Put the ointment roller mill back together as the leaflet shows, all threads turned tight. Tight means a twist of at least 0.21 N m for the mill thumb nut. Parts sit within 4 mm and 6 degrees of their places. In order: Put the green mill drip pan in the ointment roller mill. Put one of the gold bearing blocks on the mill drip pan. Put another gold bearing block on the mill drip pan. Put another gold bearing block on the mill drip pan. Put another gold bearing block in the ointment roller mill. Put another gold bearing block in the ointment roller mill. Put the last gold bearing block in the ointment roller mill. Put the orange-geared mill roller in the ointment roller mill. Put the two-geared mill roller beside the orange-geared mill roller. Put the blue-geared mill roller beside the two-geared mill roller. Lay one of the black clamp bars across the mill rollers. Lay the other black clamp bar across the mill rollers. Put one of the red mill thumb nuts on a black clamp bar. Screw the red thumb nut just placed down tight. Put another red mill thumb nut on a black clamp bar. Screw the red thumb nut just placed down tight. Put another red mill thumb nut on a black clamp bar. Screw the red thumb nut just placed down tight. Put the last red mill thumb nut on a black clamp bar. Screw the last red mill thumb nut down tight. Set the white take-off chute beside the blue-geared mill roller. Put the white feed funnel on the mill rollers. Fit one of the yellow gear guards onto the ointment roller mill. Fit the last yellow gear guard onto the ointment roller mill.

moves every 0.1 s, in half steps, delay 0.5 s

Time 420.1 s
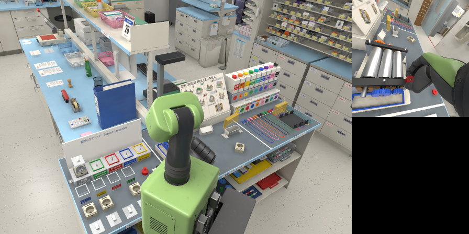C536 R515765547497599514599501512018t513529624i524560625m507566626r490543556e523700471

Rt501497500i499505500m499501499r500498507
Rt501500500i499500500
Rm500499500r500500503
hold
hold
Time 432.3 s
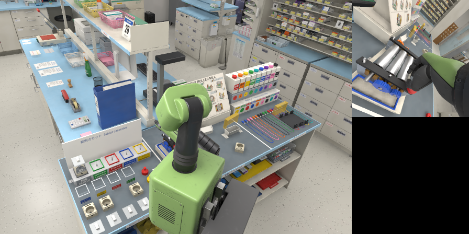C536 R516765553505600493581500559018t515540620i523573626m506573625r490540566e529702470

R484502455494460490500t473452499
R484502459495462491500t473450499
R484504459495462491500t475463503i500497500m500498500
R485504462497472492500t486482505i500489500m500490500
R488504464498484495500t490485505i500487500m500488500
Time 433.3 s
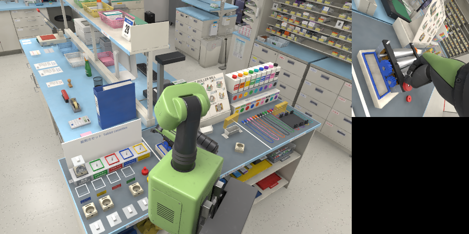C536 R516765549526596488543499590000t527552618i523564626m506565626r490540566e536704467

hold
R495500487499504502500i499490497m499497499r500500497
R495502487500512504500t489485507i499491498r500500497
R495502487503522508500t489484507i499492498m500499499
R498502486505530509500t489483507i499493498r500501498
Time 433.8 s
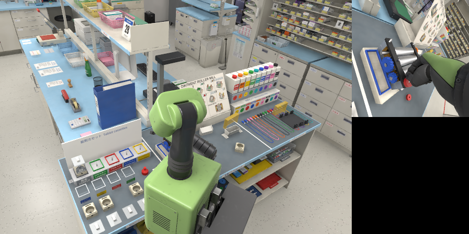C536 R515765548526596489541499591000t527556616i524563626m507559625r490540565e535704468

R500502487507534510500t489482507m500499500
R500502487507534510500r500501500
R499502484507534510500r500500502
R497502483507534508500
R497502483507534508500i499495499
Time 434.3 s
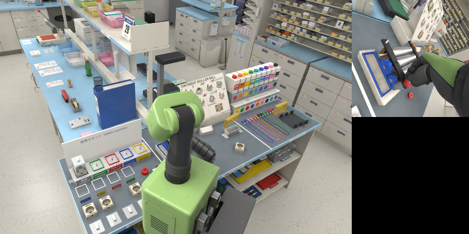C536 R515765548520597488554499584000t526555617i525562627m506559625r490541560e531702470

R498502481507534508500
R498502481510534507500i499495499
R498502481510534507500
R498502481510534507500
R496502480510534507500
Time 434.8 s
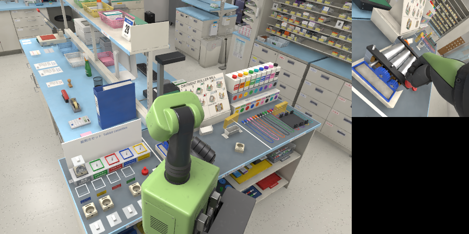C536 R515765549509599491575499567000t525553617i525561626m506560626r490541561e527701471

R496502480513534506500
R493502481515532505500r500500501
R493502481515532505500
R493504481513532506500
R493504481511530505500
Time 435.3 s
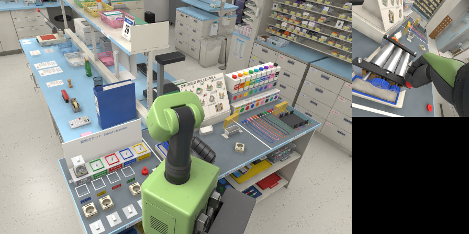C536 R515765549500600499591500541000t526550619i524559626m506562626r490541562e525700472

R491504482509524504500t489490504
R490504484505516503500
Ri500499499m500496498
Rt489491503r500499501
hold
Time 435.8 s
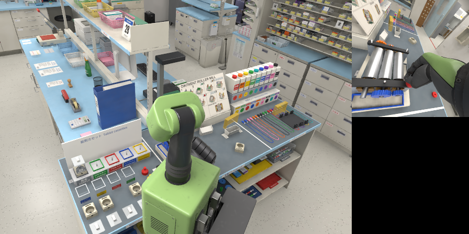C536 R516765548497599514599502513000t526547620i524558626m506562627r490541563e523699472

hold
R493500490496498498500t490494502i499497499m500494498
R495494496495494497500t490495502m500493498r500501498
R495490496493490497500t490496502i499496499r500500497
R492488494490488498500
R491486491488486497500t491496502i500498500m499495498r500501497
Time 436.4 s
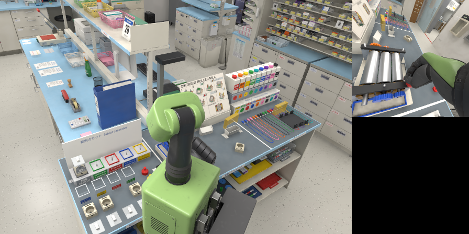C536 R516764548496598518600503504000t526546621i524558625m506563626r490540563e522699472

R490484489486486496500t491496501i500499500
R491486491488486497500t495493501i500503500m500498499r500500503
R491488496492490498500r500498507
R496494498495494497500t499487501i500512500m500509500r500499506
Rt500484501i500515501m500514500
